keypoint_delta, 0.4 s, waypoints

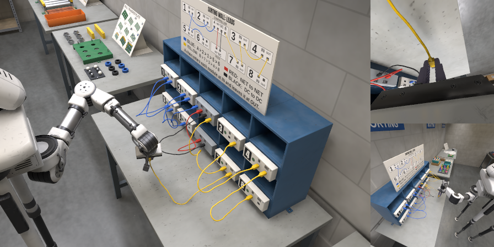R -165 1033 1053, -8 87 49, -98 0 -17, 14. Base. Camera 1173, 0 62 78, 100 0 0

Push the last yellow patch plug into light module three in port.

R538418455538499485565499508 B500500500
